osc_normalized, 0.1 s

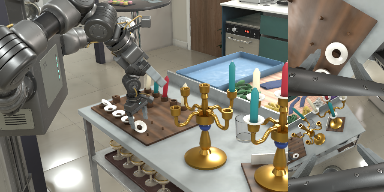R 497 -277 525, 55 30 -78, 39 -92 -8, 110. L 393 364 64, 9 13 -99, -62 -77 -16, 80. Camera 541 -1300 889, -6 92 -39, 100 4 -7

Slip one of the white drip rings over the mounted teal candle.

[0.000, 0.000, 0.000, 0.000, 0.000, 0.000, -1.00, 0.008, 0.000, -0.041, 0.000, 0.000, 0.000, -0.45]
